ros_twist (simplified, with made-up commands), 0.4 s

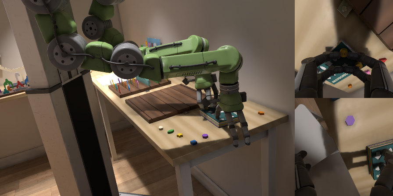R 526 3 0, -1 5 -100, -38 92 5, 126, tips 19 -94 133, 18 95 133, -18 95 133, -18 -94 134. L 438 172 17, 14 -2 -99, 16 99 0, 13, tips 19 14 131, 18 -15 132, -18 -6 128, -18 6 128. Base. Camera 593 -839 454, -36 87 -34, 93 33 -16

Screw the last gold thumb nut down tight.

right_twist: {linear: {x: 0.000, y: 0.000, z: 0.000}, angular: {x: 0.00, y: 0.00, z: 0.00}}
right_gripper: {position: 0.126}
right_thumb: {thumb_x: 0.000, thumb_y: 0.000, thumb_z: 0.000}
right_index: {index_x: 0.000, index_y: -0.002, index_z: 0.001}
right_middle: {middle_x: 0.000, middle_y: 0.000, middle_z: 0.000}
right_ring: {ring_x: 0.000, ring_y: 0.000, ring_z: 0.000}
left_twist: {linear: {x: -0.025, y: -0.033, z: 0.000}, angular: {x: 0.01, y: -0.01, z: -2.20}}
left_gripper: {position: 0.000}
left_thumb: {thumb_x: 0.000, thumb_y: 0.002, thumb_z: 0.000}
left_index: {index_x: 0.000, index_y: -0.005, index_z: 0.003}
left_middle: {middle_x: 0.000, middle_y: -0.007, middle_z: 0.003}
left_ring: {ring_x: 0.000, ring_y: 0.007, ring_z: 0.003}
cmd_vel: {linear: {x: 0.000, y: 0.000}, angular: {z: 0.000}}
